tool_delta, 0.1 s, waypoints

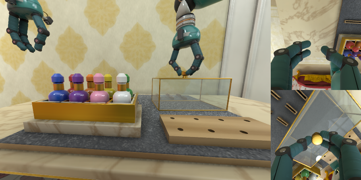R 181 -22 339, 4 100 -4, 66 -5 -75, 16, tips 0 -16 144, 12 17 146, -12 16 146. L -339 -102 314, 1 100 1, 100 -1 -9, 22, tips 0 20 145, 12 -19 146, -12 -19 147. Base. Head 5 8. Camera 919, 0 14 99, 100 0 0

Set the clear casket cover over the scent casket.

R500500494499499501484t500520489i500482492m500483493 L500501500500500500499t500499500i500499500m500500500 B500500500 E499500
